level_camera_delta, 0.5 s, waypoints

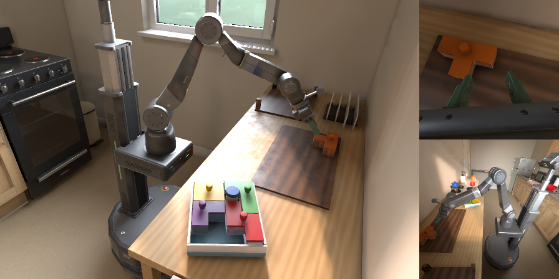R 449 559 1019, 61 79 -7, -12 0 -99, 52. Base. Camera 1487, 1 52 85, 100 -3 0

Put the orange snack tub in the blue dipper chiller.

R574524548500497499500 B500500500
